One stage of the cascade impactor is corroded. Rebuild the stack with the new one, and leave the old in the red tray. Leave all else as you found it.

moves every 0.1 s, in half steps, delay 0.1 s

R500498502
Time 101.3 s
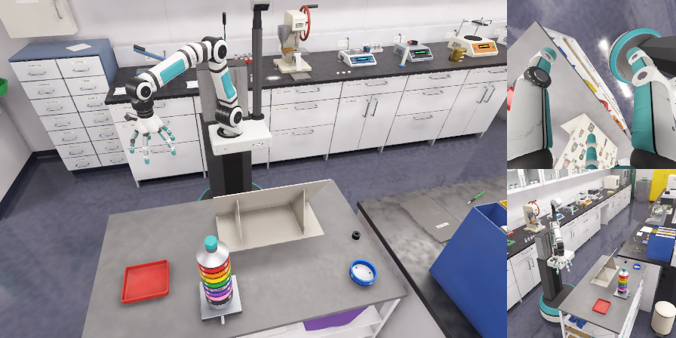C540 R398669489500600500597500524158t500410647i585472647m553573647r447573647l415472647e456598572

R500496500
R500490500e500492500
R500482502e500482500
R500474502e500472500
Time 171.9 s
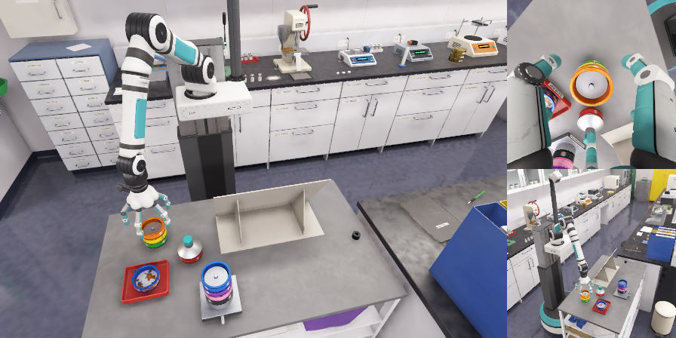C540 R402705425500600496597500523146t500419646i576475647m548565646r452565646l423475647e419558482

R500500502500500500500
hold
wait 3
R502498501
hold
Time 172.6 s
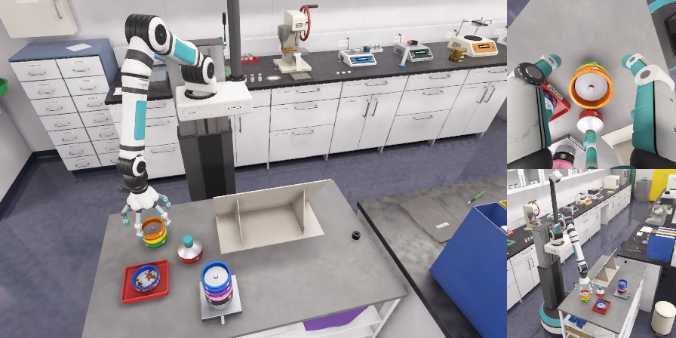C540 R402706425500600496597500523146t500419646i576475647m548565646r452565646l423475647e419558482

hold
hold
R500512502t500505500i498500499m498497500r503497500l502501499
R500526500t500509500i494502499m495494500r505494500l506502499
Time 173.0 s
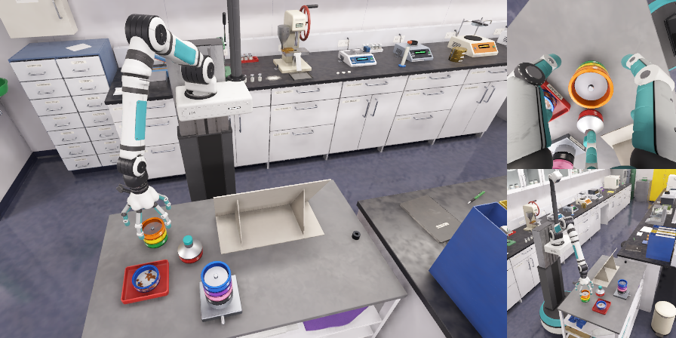C540 R402707425500600496597500523144t500420646i576476647m547565646r453565646l424475647e419559481

R500536498t500511501i491503500m494492500r506491500l508503500
R498542499t500510500i490503500m493491500r506491500l510503500
R499548502t500506500i490503500m493491500r507491500l510504500
R500550502t500504500i489503500m493491500r507491500l511504500
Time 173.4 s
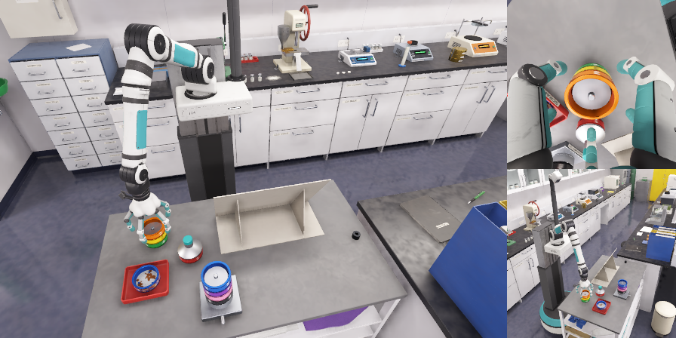C540 R402716425501600497597500523119t500433646i565479647m540555646r460555646l435479646e417566477

R500550502t500504500i489504500m493490500r507490500l511504500
R500548502t500505500i489504500m493490500r507490500l511504500
R498542500t500507500i489504500m493490500r507490500l511504500
R500536502t500508500i489504500m493490500r507490500l511504500
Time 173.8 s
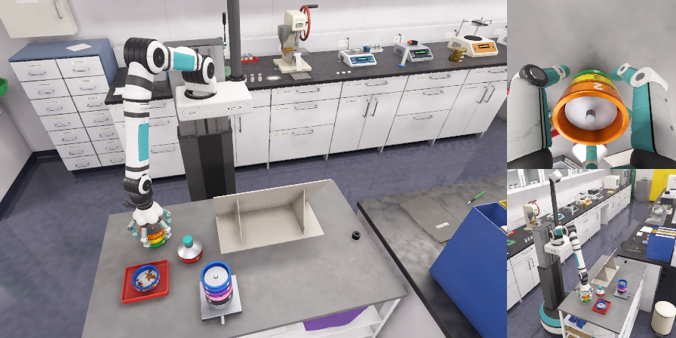C540 R402727424501600497597500523097t500438646i552483646m532544646r469543646l447483646e416574473

R500526502t500509500i489503500m494491500r506491500l511503500
R500516502t500509500i500499500m501500500r500499500l505501500
Rt500510500i501499500m501502500r499501500l500499500
Rt500501500i497500499m498498499r501498499l502500499
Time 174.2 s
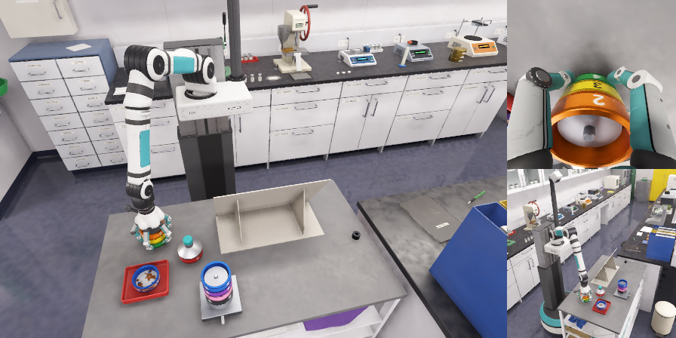C540 R402731424501600496597500523086t500447647i550484647m530541647r471540647l452485647e416577471

Rt500512498i477507495m486481494r513482495l520506495
R500500502t500525493i461513485m475466484r524467484l537512485
R500498502t500535487i452516476m470458475r530460475l547516476
R500488502m471460475
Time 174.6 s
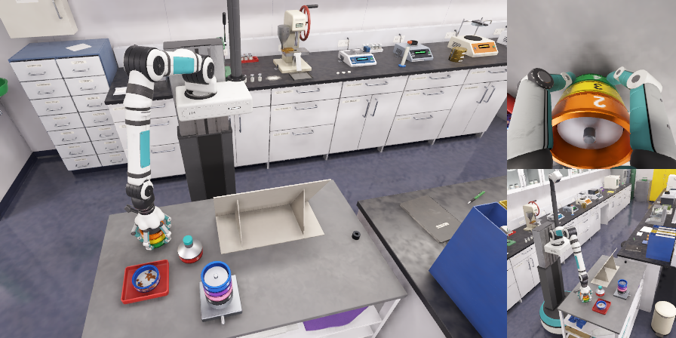C540 R402731425500600497597500523081t500449646i548485646m528539646r472538646l454485646e416578471

R500474502l546516477
R500452498i453516476
R505430495l545516477
R517406486
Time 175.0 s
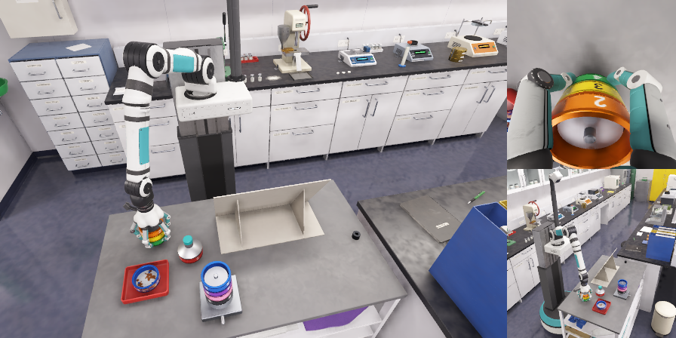C540 R402724424501600496597500523081t500449646i548485646m528539646r472538646l454485646e417572474

R531398474
R545406458
R559422448
R570436440
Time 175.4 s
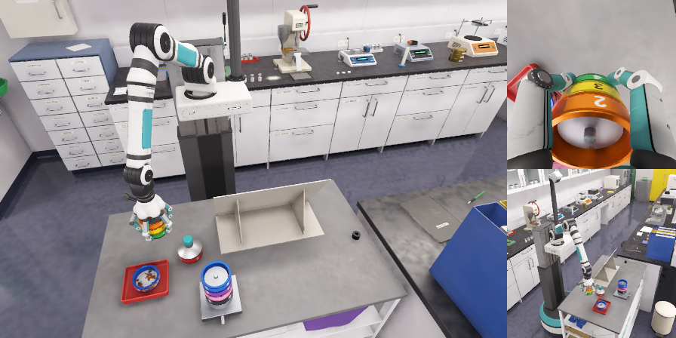C540 R411707416500600496597500523081t500449646i548485646m528539646r472538646l454485646e424562478

R573446437r530462476l545517477
R574452434
R576454434
R576454434
